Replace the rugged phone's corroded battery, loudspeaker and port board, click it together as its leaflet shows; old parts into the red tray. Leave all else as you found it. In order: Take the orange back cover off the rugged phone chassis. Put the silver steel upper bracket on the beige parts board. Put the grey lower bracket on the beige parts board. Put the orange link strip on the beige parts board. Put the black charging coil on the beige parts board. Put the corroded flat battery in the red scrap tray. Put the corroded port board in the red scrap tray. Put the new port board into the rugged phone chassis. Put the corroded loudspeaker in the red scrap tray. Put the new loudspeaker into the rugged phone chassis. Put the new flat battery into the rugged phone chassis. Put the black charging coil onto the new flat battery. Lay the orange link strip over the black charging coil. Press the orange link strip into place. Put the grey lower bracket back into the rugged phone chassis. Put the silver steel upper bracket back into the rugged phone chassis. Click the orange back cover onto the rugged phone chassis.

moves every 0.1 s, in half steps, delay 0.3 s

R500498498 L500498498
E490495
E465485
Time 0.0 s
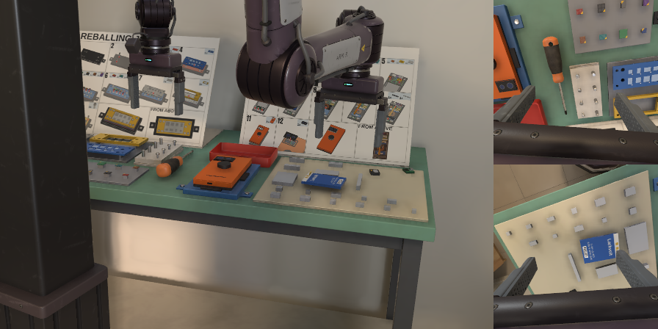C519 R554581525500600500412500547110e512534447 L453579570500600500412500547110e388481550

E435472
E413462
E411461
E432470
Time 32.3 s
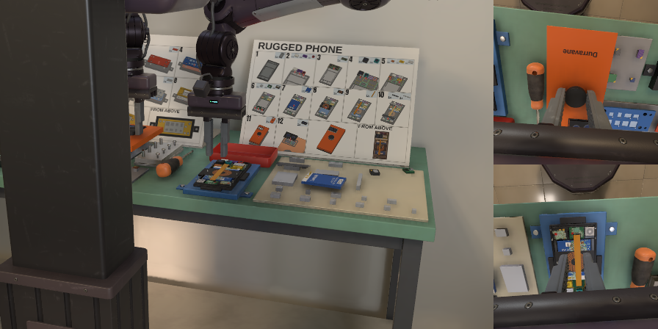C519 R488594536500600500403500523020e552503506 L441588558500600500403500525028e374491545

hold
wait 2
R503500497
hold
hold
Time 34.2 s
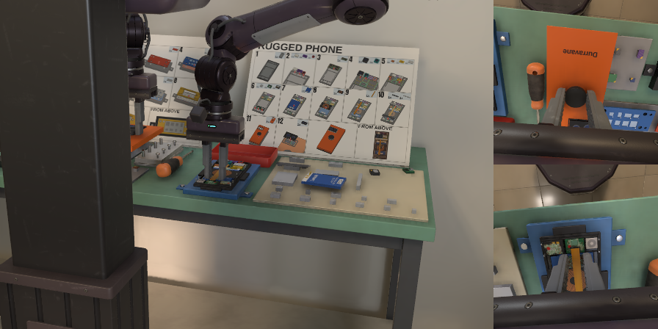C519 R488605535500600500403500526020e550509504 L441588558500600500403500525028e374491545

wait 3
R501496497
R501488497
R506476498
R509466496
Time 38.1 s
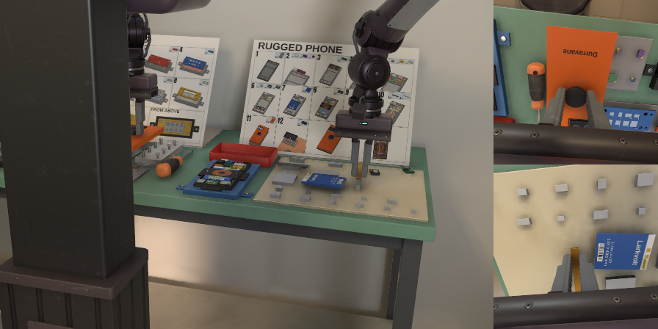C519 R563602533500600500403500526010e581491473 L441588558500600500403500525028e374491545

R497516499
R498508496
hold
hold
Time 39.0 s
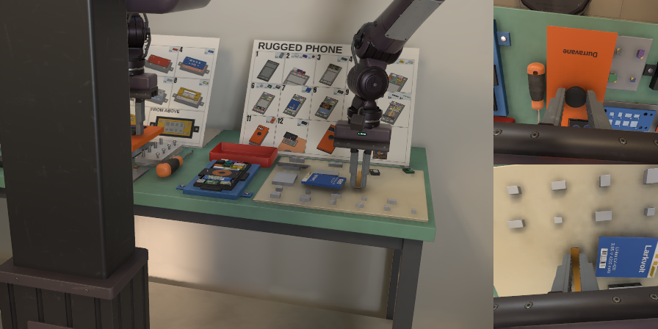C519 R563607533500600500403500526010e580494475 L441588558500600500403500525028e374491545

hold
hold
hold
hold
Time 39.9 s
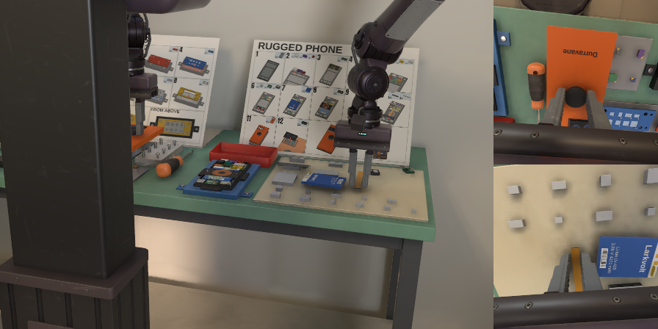C519 R563607533500600500403500526016e580494475 L441588558500600500403500525028e374491545

R440444506500500500540e499484518
R409466511500500500540
R395484515
R393496514
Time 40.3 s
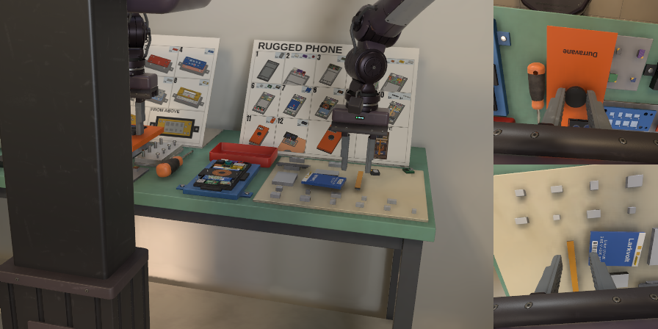C519 R560597533500600500403500526044e582490472 L441588558500600500403500525028e374491545

R390500513
R393498514
R394498513e450520567
R394498511
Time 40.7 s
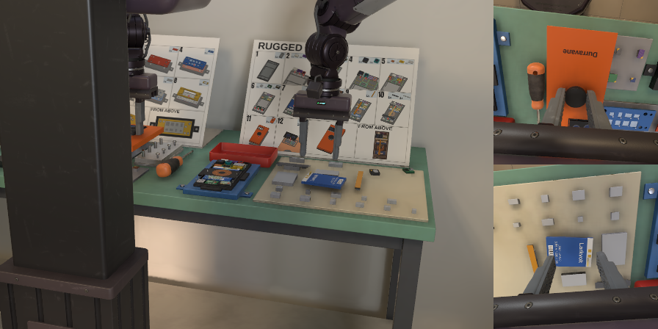C519 R539593536500600500403500526063e578492481 L441588558500600500403500525028e374491545

R394498513
R396500512
R409500511
R427502507
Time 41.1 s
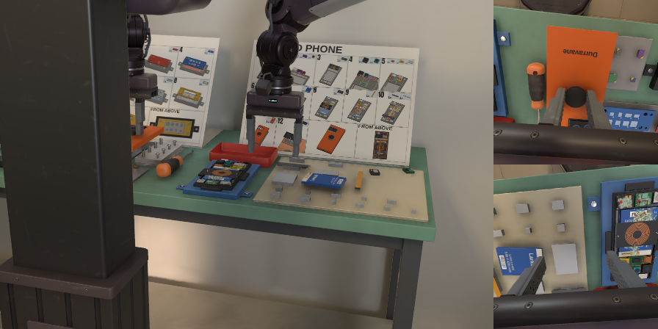C519 R515593540500600500403500526084e568497495 L441588558500600500403500525028e374491545

R450504504
R470506502e471502519
R489504500500500500500
hold
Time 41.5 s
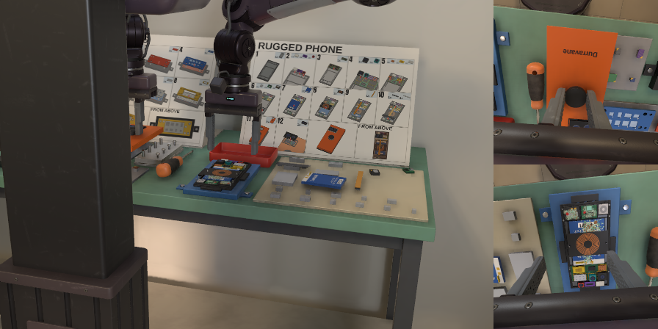C519 R495593543500600500403500526084e555502505 L441588558500600500403500525028e374491545

hold
hold
hold
hold
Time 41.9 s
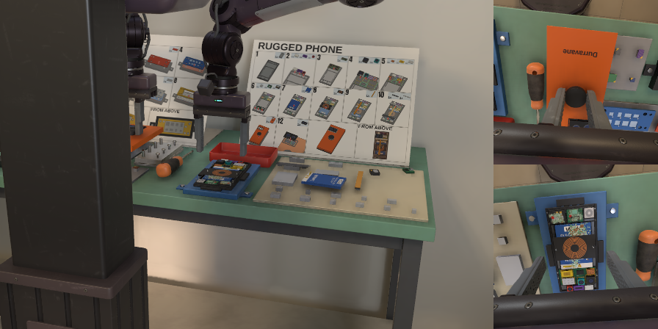C519 R491594543500600500403500526084e551502507 L441588558500600500403500525028e374491545

hold
R501500497
R503500497
hold
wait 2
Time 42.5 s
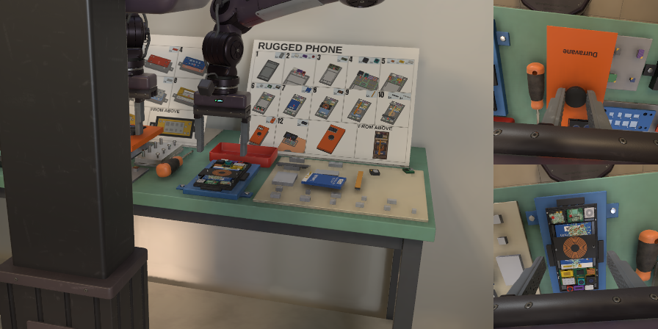C519 R491594543500600500403500526084e551502507 L441588558500600500403500525028e374491545

R501518497
R501536497
R501542497
R501538497
R501528497
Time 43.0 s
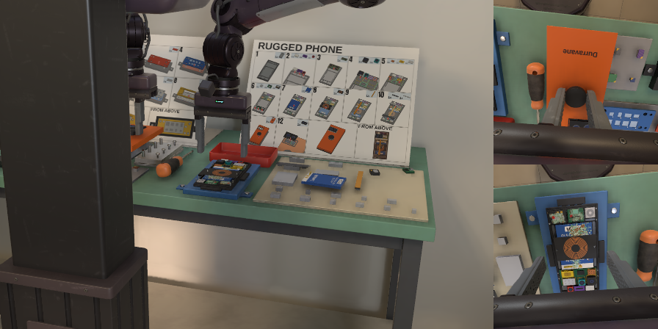C519 R492596543500600500403500526084e551503507 L441588558500600500403500525028e374491545

R501518497
R501508497
hold
hold
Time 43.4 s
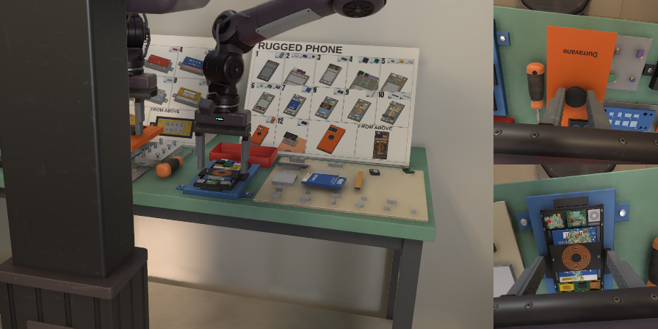C519 R492604543500600500403500526084e549506506 L441588558500600500403500525028e374491545

R501500497500500500460
R501500497500500500460
R499498498500500500460
R499498498500500500460
R501498497500500500460
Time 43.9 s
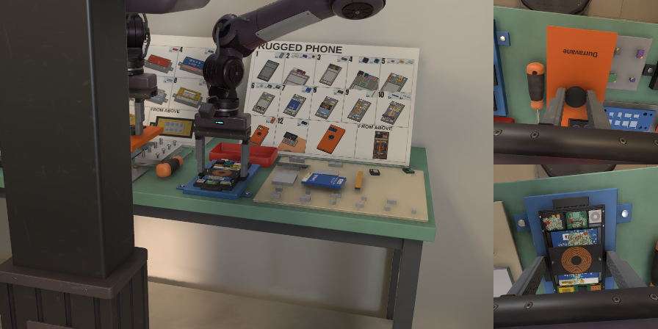C519 R492606543500600500403500526084e549507506 L441588558500600500403500525028e374491545

R501498497500500500490
R501496497500500500490
R501488497500500500490
R504476500
R523462503
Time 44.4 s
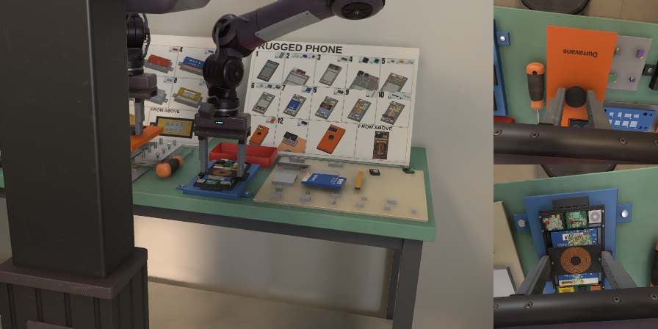C519 R492606543500600499403500526070e549507506 L441588558500600500403500525028e374491545

R546456506
R575468511e546468485
R594482516e549468477
R601492517e546476471
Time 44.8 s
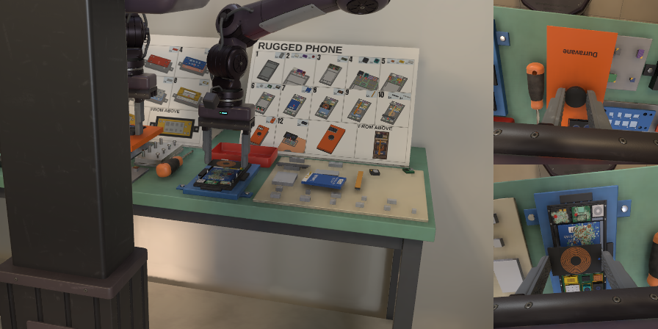C519 R495599544500600500403500526070e551505505 L441588558500600500403500525028e374491545

R603498517e538480473
R604500518
R602498519502500499500
R599500518
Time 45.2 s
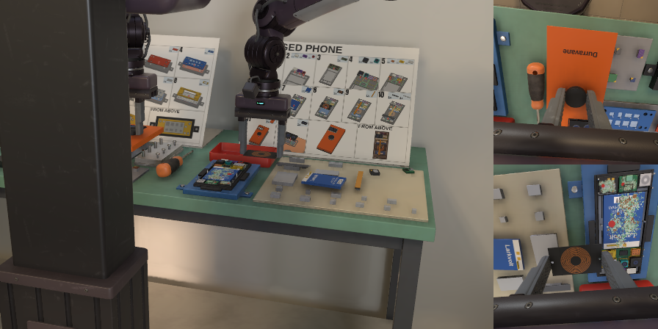C519 R515596548500600499403500526070e562499500 L441588558500600500403500525028e374491545

R597504517
R582512515
R564518512
R537522504
